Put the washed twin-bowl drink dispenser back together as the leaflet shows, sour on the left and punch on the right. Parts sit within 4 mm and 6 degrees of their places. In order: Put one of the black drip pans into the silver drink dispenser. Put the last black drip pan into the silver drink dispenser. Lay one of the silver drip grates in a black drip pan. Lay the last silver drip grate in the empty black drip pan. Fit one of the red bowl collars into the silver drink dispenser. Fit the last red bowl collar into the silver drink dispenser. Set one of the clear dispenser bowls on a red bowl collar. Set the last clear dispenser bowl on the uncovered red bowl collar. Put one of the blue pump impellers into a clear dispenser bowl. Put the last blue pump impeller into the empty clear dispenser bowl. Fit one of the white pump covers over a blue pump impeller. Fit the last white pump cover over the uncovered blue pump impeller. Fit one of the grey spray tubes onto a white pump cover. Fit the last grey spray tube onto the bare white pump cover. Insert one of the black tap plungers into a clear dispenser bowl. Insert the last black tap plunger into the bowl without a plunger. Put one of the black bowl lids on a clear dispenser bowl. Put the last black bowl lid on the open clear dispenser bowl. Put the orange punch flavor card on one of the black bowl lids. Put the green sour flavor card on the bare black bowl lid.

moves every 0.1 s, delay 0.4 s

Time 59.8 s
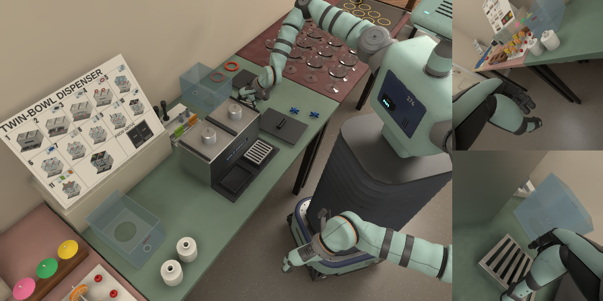C552 R522745506500600500405500531056t513492604i512585605m505536562e577653545 L547722323500600499594500534015t513475605i518447605m504447605e636660302

Rt500504500i500498500
Rt500506500i500496500
Rt500506500i500497500
R501499501i500505499
Rt500505501i500501500
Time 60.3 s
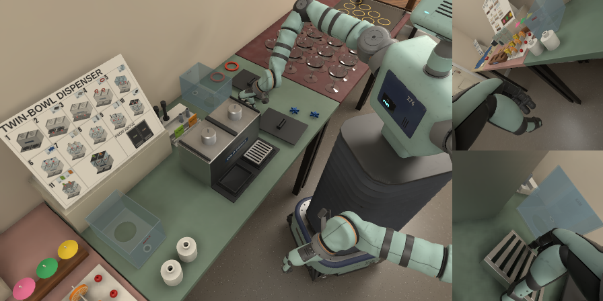C552 R522748506500600500405499531056t513492604i512585605m505537562e577655545 L547722323500600499594500534015t513475605i518447605m504447605e636660302

Rt500510502i500495501m500500498
Rt500512502i500488502m500500497
Rt500510501
Rm500500497
